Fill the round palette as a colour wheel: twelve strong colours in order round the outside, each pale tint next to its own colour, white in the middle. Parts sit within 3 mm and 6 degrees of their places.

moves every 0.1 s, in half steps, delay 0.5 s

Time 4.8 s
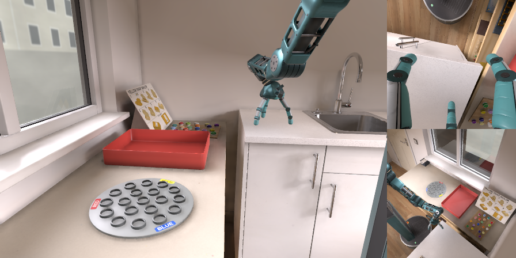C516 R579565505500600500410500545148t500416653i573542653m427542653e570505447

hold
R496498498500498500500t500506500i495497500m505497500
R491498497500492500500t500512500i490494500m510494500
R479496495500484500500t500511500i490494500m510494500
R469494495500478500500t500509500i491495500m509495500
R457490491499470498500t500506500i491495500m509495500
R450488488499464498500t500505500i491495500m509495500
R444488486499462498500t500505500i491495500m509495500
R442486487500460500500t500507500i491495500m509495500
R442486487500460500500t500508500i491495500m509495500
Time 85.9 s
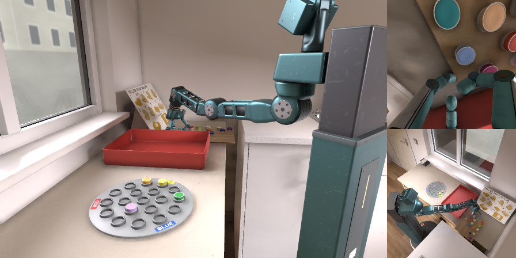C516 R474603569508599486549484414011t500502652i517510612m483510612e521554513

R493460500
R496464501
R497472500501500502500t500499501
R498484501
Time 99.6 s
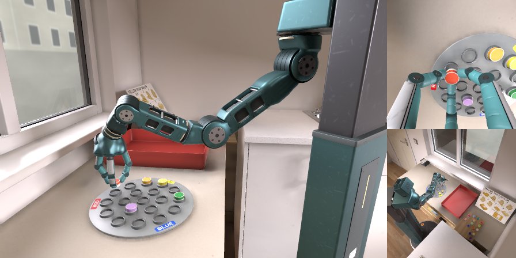C516 R434594421501600500595499470024t500480652i519511652m483510652e511556432

R501512502
R500522503
R498526501
R498522501m514493493
R500516500m514493493
R500510500m514493493
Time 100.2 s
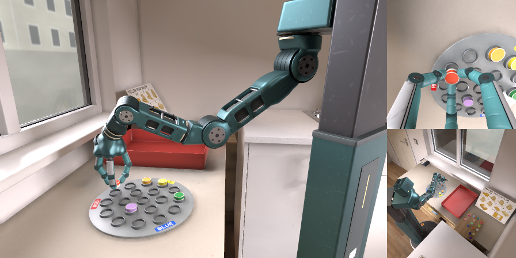C516 R434594421500600500595500470024t500480652i519511652m483510652e511557432

Rm514493494
Rm514494494
Rm514494494
Rm514494494
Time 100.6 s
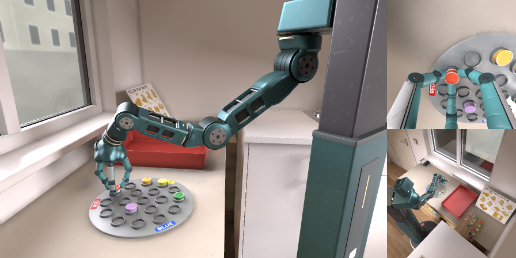C516 R433599421500600500595500470024t500480652i519511652m483510652e512558432

Rm514494494
Rt500508497i490494496m510495496
Rt500503499i497498499m504498499
Rt500499500i501500500m499500500
Rt500499500m499501500
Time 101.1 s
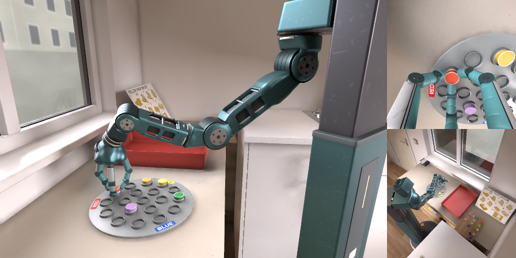C516 R433599421500600500595500470024t500480652i519511652m483510652e512558432

Rt500498500i501501500m498501500
Rt500498500i502501500m498501500
Rt500496500i503502500m497502500
Rm497502500
Ri501501500m497502500
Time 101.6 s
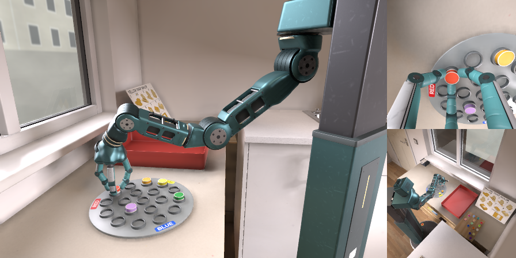C516 R433599421500600500595500470028t500478653i520512652m482511653e512558432

R500498500
hold
R501490502
R502480503t500499500
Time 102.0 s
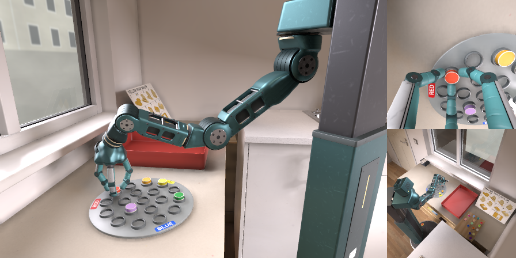C516 R433599421500600500595500470034t500474653i523513652m479512652e512558432

R505468511498502501500
R509460520500506500500
R518452536500510500500
R525446553500514500500
R535448575500518500500
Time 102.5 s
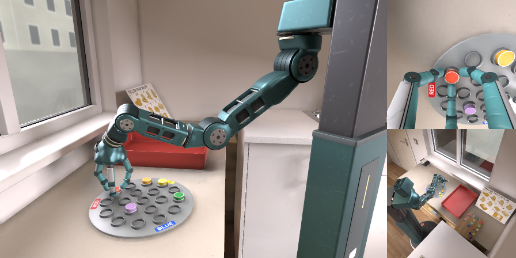C516 R433598421500600500595500470036t500474653i523513652m477513653e512558433

R541452591500522500500
R546462602500526497500
R549468605500530497500
R550478607500530497500
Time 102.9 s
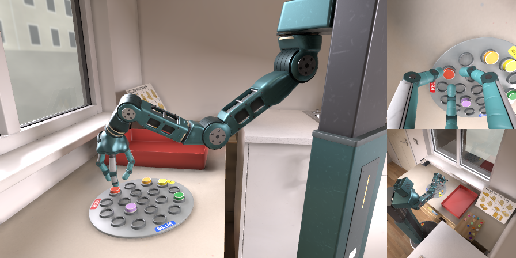C516 R437588428499600500593500464037t500473653i523513652m477513653e512559435

R550484607502530499500
R550492607502532499500
R551496608500534500500
R552500605499534498500
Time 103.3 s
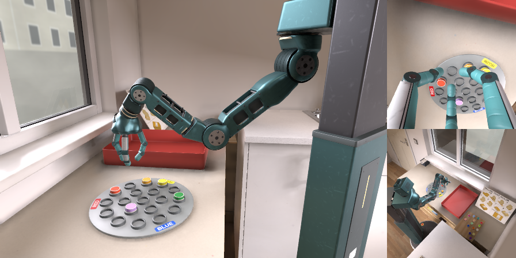C516 R444580445500600500587500450037t500473653i523513652m477513653e513562444

R553500607500534497500
R552500605502534499500
R552500605502534499500
R552500605502536499500
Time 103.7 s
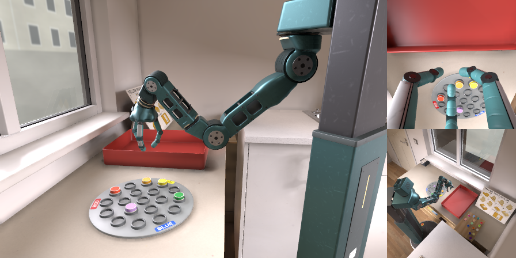C516 R454577467499600500574500432037t500473653i523513652m477513653e516566454

R552500605502536499500
R553500604500536500500
R554500606500536500500
R554498606500534500500
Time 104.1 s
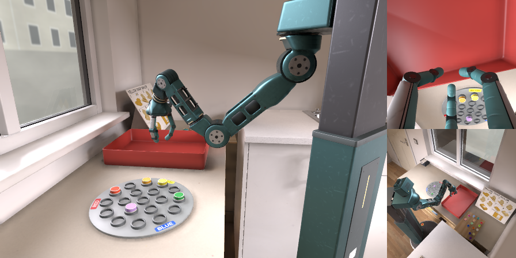C516 R465577489500600500555500417037t500473653i523513652m477513653e520568465

R555500603502534499500
R555500603502534499500
R556500605502534499500
R556498605500534500500
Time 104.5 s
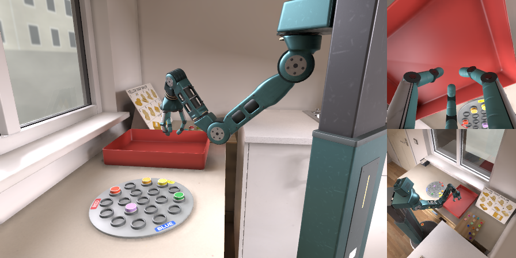C516 R476577510500600499532500405037t500473653i523513652m477513653e523567477

R558500604500532500500
R555500603503532500500
R555504603503532500500
R556506602502530499500
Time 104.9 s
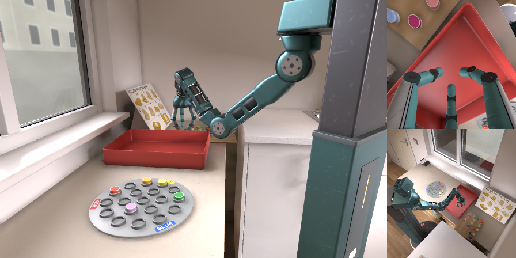C516 R487577532500600499508499400037t500473653i523513652m477513653e528565488

R559510603502528499500
R556518602502528499500
R555526600501528502500
R552534593501524502500
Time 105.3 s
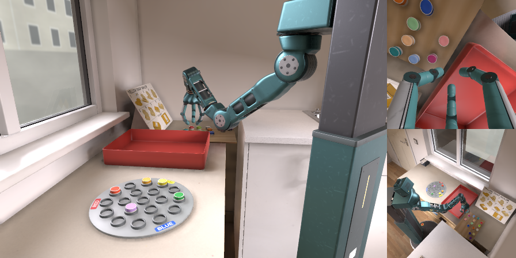C516 R498578553500600500485500401037t500473653i523513652m477513653e532560500

R548540583503520500500
R537546567502516499500
R524546549502512499500
R511540526503508500500
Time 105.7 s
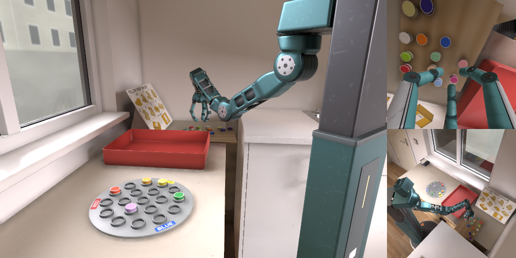C516 R510581574501600499465500406037t500473653i523513652m477513653e538551511

R505532511
R502518503
hold
hold
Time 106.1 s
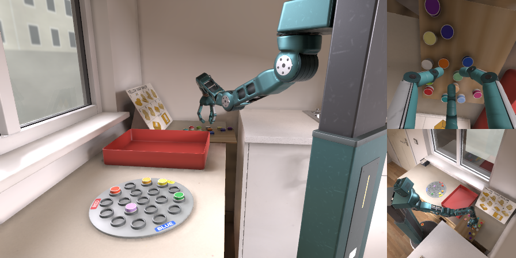C516 R519589590500600499452499412037t500473653i523513652m477513653e541543519

hold
R497510500
R496520501
R497524500
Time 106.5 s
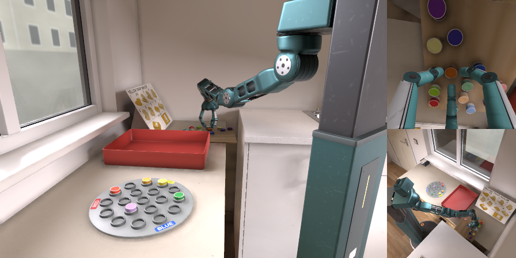C516 R520594593500600500450500413037t500473653i523513652m477513653e542543519

R498520501
R500514500
R500508500
hold
